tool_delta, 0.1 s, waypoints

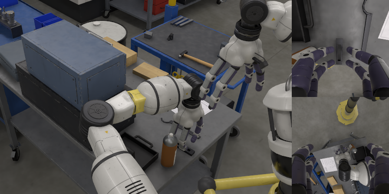R 365 784 1032, 0 100 0, -86 0 -51, 202, tips 29 -117 235, 29 116 235, -29 116 235, -29 -116 235. L 249 1212 1180, 0 100 1, 64 0 77, 45, tips 29 35 235, 29 -35 234, -29 -35 235, -29 35 234. Camera 1269, 3 63 78, 100 -5 0

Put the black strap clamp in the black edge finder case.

R500499499500500500500i500500500m500500500r500500500 L499498535501499500500t500501500i500501501m500500500r500500501
